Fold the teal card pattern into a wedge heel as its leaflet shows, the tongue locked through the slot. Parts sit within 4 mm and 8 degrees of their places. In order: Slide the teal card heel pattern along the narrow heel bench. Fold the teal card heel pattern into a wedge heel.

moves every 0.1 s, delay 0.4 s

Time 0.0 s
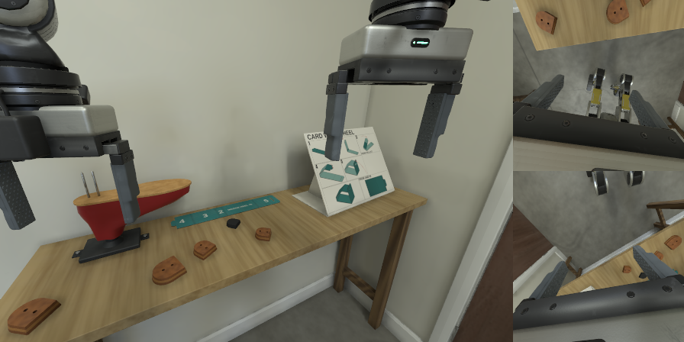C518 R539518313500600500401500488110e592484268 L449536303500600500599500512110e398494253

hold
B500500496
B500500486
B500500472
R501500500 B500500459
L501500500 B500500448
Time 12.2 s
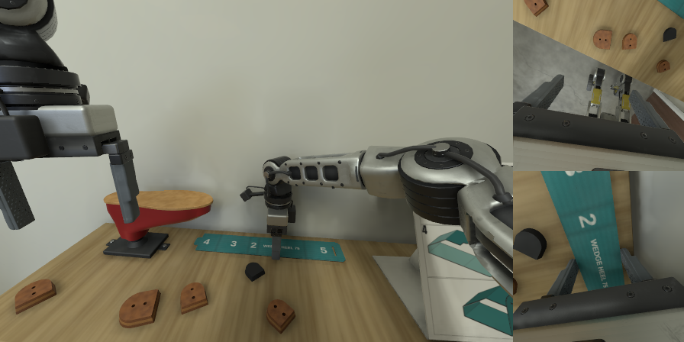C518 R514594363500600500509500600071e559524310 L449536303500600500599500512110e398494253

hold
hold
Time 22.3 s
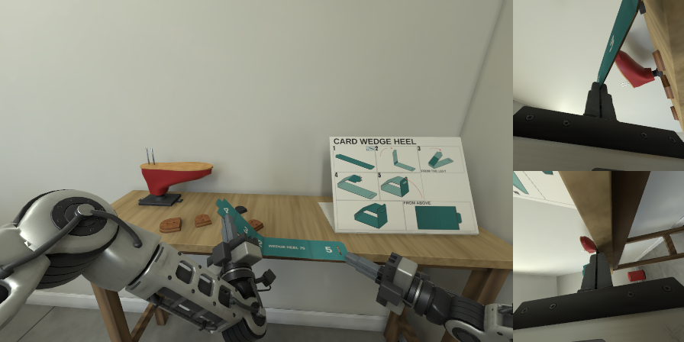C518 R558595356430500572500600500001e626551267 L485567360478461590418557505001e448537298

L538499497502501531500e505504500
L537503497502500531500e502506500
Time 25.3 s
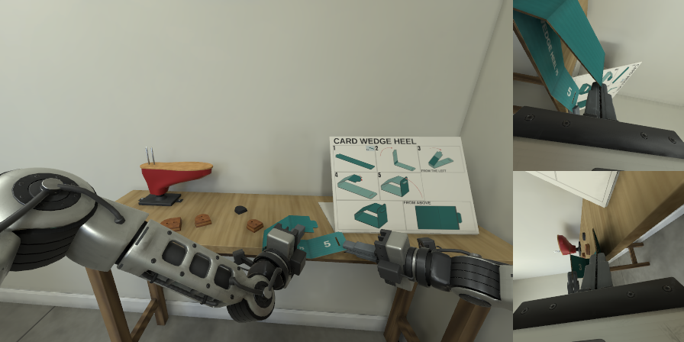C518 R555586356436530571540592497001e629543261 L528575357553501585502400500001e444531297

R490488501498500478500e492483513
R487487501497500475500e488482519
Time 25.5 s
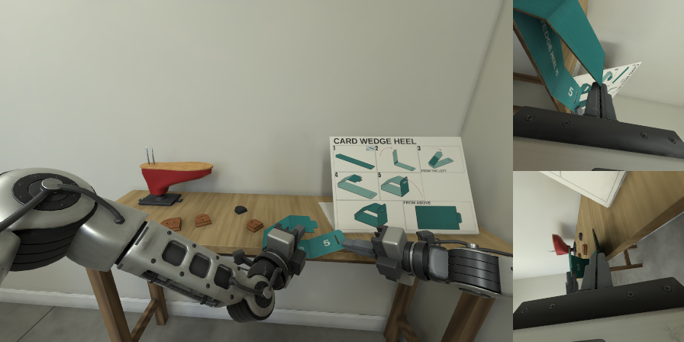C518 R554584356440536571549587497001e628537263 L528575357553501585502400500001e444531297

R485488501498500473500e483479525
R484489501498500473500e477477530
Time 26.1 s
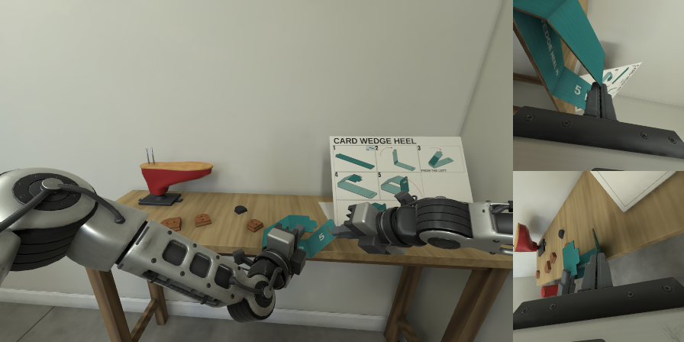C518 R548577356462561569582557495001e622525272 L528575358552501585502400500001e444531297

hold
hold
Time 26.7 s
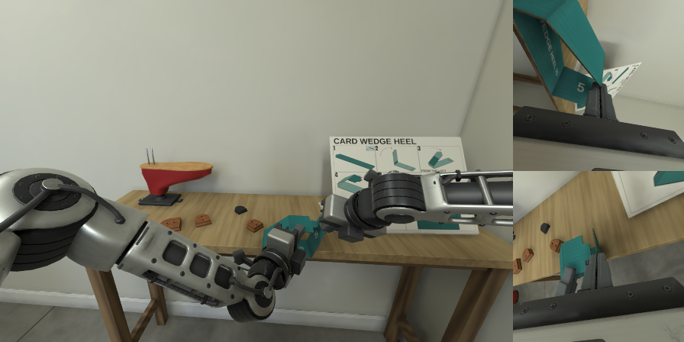C518 R543574357481571568595531494001e613520282 L528575358552501585502400500001e444531297

hold
R499500500500500497500
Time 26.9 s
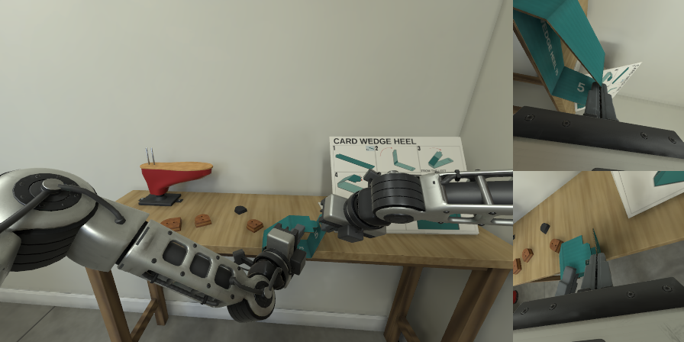C518 R542574357483571568596529494001e612519283 L528576358552501585502400500001e444531298

R496500500500500494500 L499501500
R494500501499500492500
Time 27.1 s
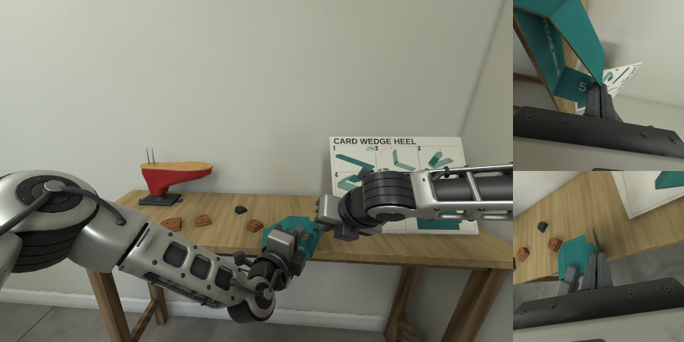C518 R541574357486572568597525494001e610518285 L528576358552501585502400500001e444531298

R493500501499500490500
R492500501499500489500 L499500500
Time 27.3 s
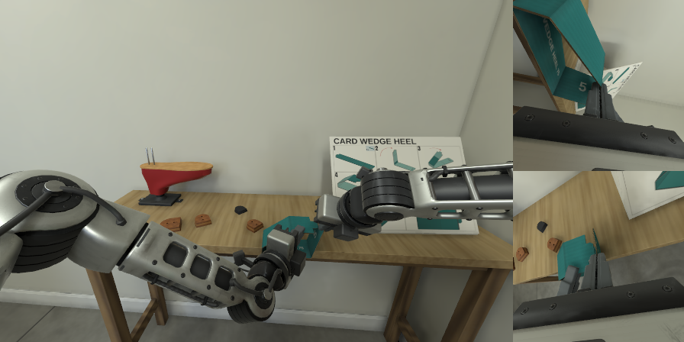C518 R541574357486572568597524494001e610517285 L528576358552501585502400500001e444531298

R492500501499500489500
R493501501499500490500
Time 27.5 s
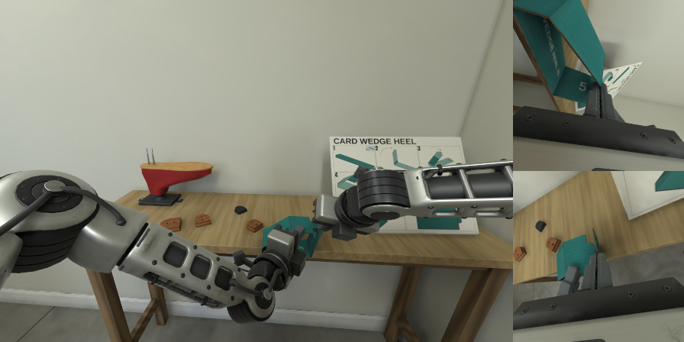C518 R540573357490573568598519494001e606515287 L528576358552501585502400500001e444531298

R494501501499500491500 L500500500
hold
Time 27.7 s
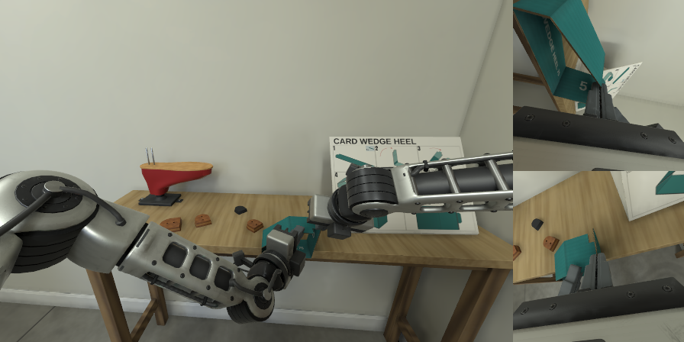C518 R538573357496574568599511494001e602513290 L528576358552501585502400500001e444531298

R499501500500500498500
hold
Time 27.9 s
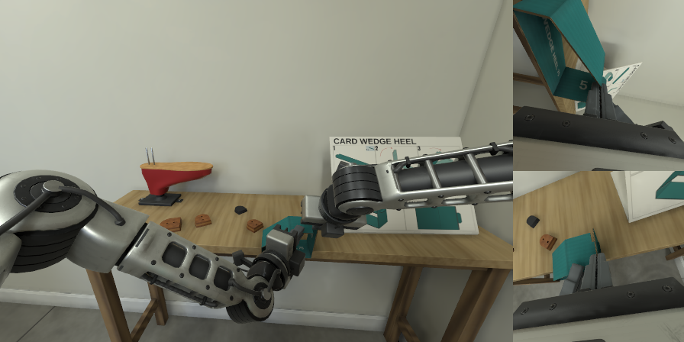C518 R537573357500574567600505494001e599511291 L528576358552501585502400500001e444531298

hold
R500501500500500500514
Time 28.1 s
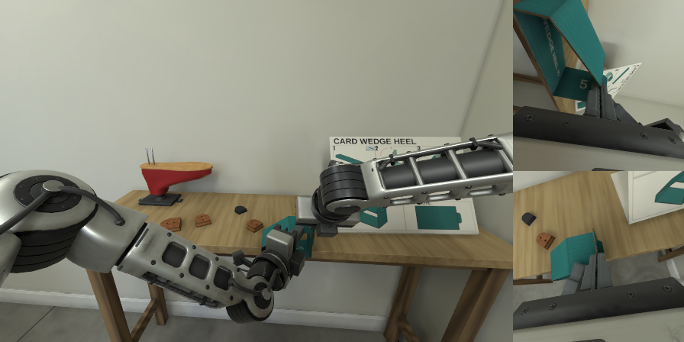C518 R535573357505574567600498494001e595510293 L528576358552501585502400500001e443531298

hold
hold
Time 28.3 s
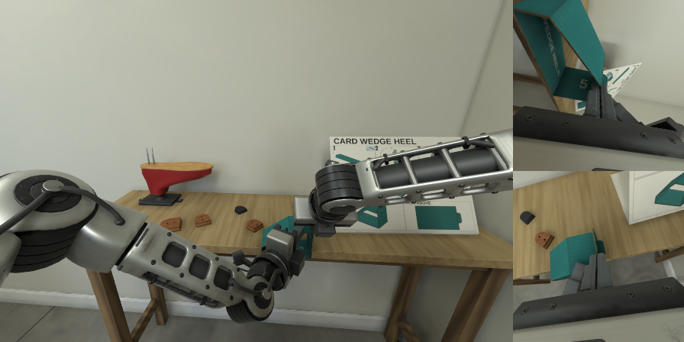C518 R535573357507574567600497494001e595509293 L528576358552501585502400500001e443531298

hold
R500498499
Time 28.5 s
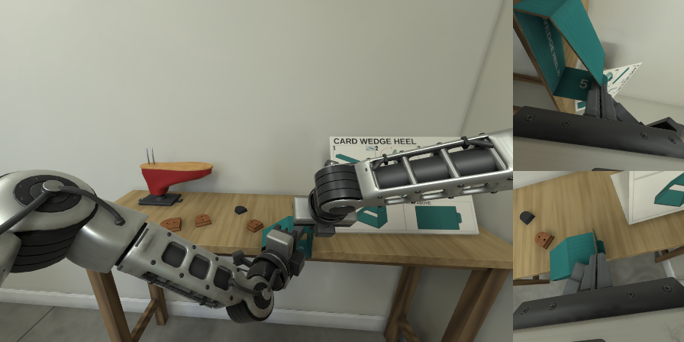C518 R535573357507574567600497494001e595509293 L528576358552501585502400500001e443531298

R500495497
R499491493 L500500502
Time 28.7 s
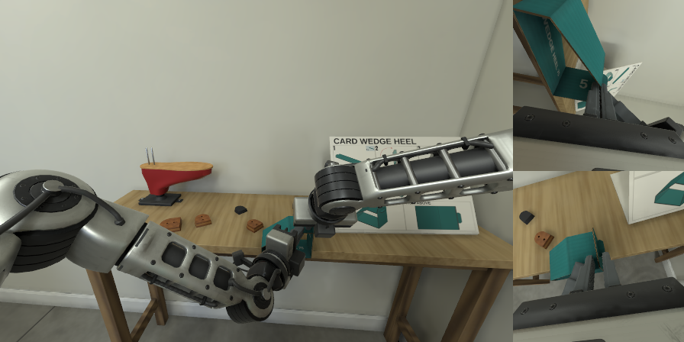C518 R535573357507574567600497493015e594509293 L528576358553501585502400500001e443531298

R498487488 L501499506
R502483483499500500525e506489488 L501499511
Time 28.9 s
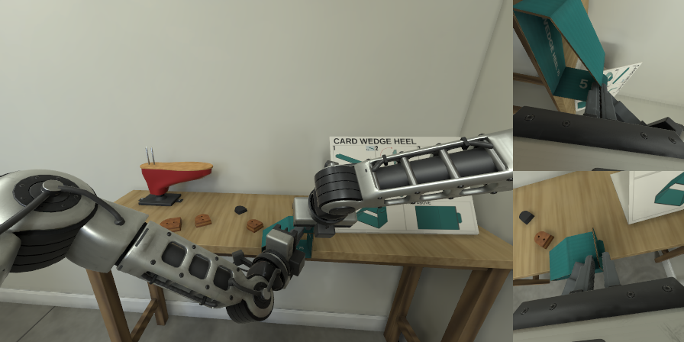C518 R535573357507574567600497493015e594509293 L528576358553501585502400500001e443531298

R508479478 L501499516
R515480477500500500500 L501500517
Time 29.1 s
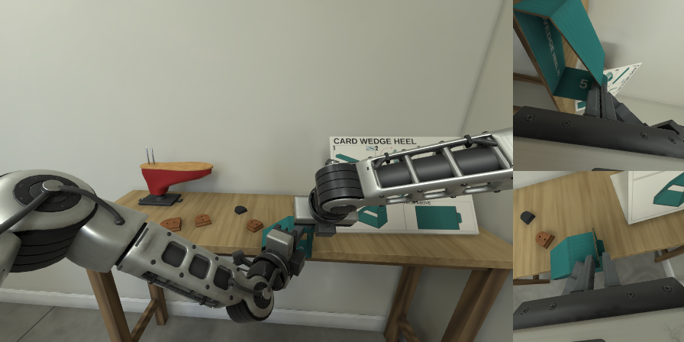C518 R535572356507574567600497493015e595509293 L528576358553501585502400500001e443531298

R523485479 L502501513
R530490481 L501501507500500500517
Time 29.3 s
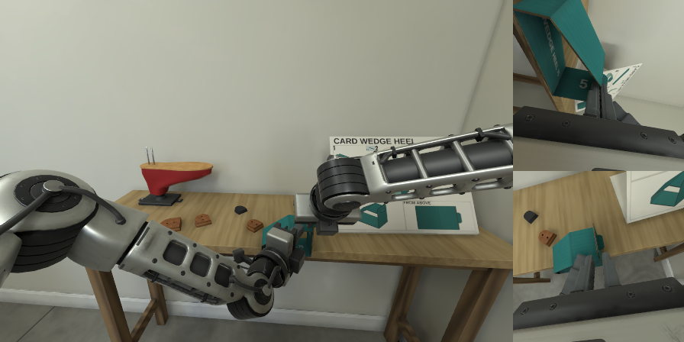C518 R535567352507574567600497494027e596506290 L528576360553501585502400500001e444531298

R533494484 L500500503
R530497487e529521478 L497500496
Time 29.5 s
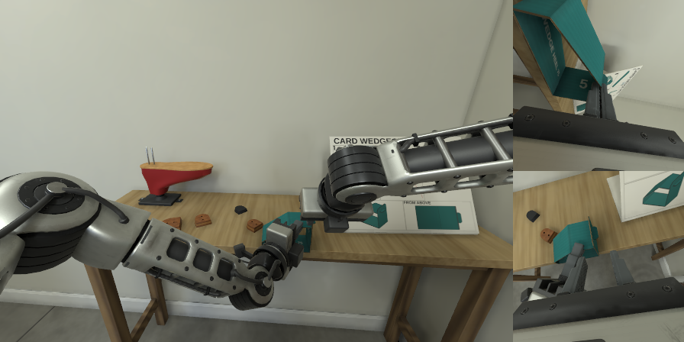C518 R537564348507574567600497494040e598505288 L528576363552501585502400500001e444532298

R524499491e522522484 L492500488
R515500495 L486500478
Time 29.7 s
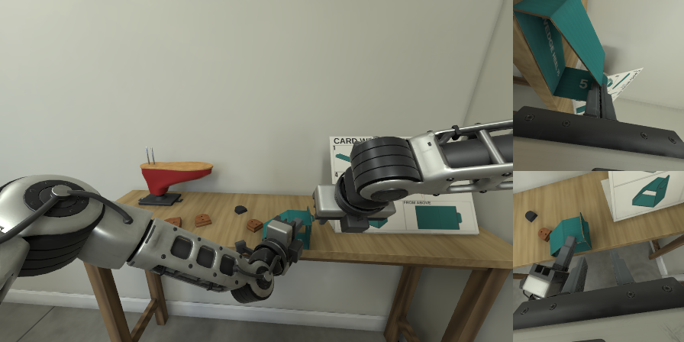C518 R545560342506574567600497494040e608507280 L528576366553501585502400500012e445533298

R506500498 L479500468
R501500500 L477499464500500500522
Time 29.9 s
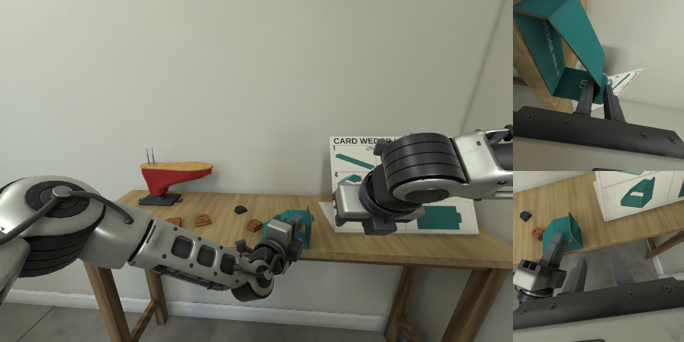C518 R551559340506574567600497494040e612509277 L528576366553501585502400500018e445533298

L478499466
L484499476
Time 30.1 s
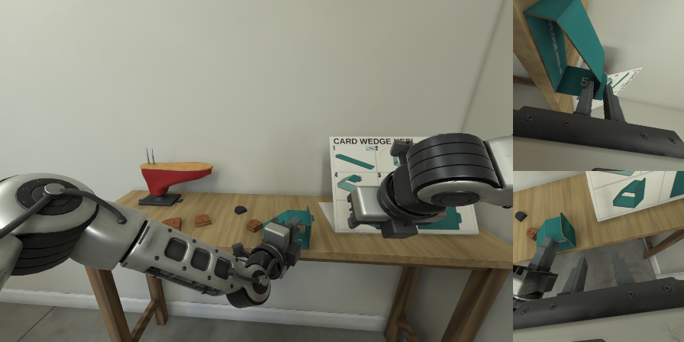C518 R555559338506574567600497494040e617514273 L526576362553501585502400500018e443532298

L493500490
hold
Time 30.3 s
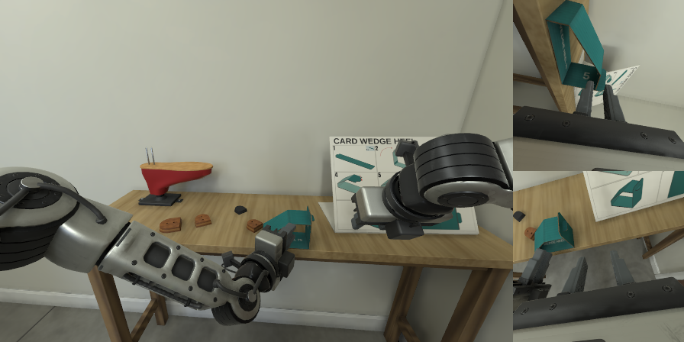C518 R556559338506574567600497494040e618515272 L520576352553501585502400500023e436529296

hold
hold
